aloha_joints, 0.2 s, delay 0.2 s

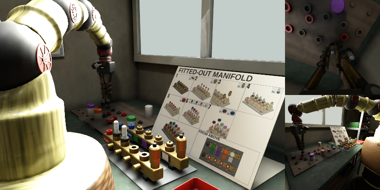R joints -67 64 10 35 0 71 29, 358 775 940, 0 -1 -100, -62 78 0, 12. Torso joints 261. Base. Camera 104 -442 1215, 34 91 -22, 93 -36 -3
[-1.171, 1.110, 0.169, 0.612, -0.003, 1.245, 0.503, 0.09, 0.261, 0.000, 0.000, 0.000]

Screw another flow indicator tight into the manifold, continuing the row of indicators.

[-1.141, 0.764, 0.333, 0.936, -0.003, 1.108, 0.147, 0.05, 0.261, 0.000, 0.000, 0.000]
